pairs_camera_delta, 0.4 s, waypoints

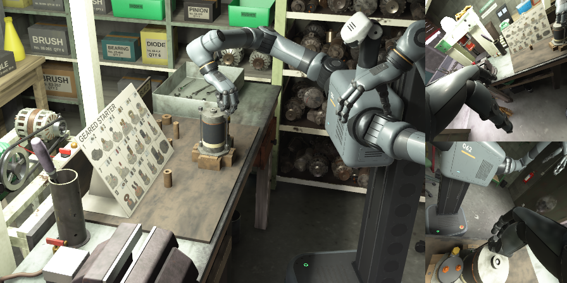R 48 -113 1861, 3 88 47, 71 31 -63, 19, tips 17 29 124, 25 64 125, 6 64 125, -13 40 67. L 374 -74 1335, 1 87 49, 100 -5 7, 96, tips 17 13 122, 29 -106 123, 6 -107 125, -18 -107 121. Base. Camera 1848, -1 -87 -49

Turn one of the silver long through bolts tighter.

R: position x=+0 y=+1 z=+0 rotation rx=-0.1 ry=+0.0 rz=-0.1 grip=-19 thumb thumb_x=+0 thumb_y=+9 thumb_z=+0 index index_x=+0 index_y=-8 index_z=+0 middle middle_x=+0 middle_y=-3 middle_z=-1 ring ring_x=+0 ring_y=+0 ring_z=-1 | L: position x=+0 y=+0 z=+0 | base forward=+0 left=+0 turn_left=+0.0
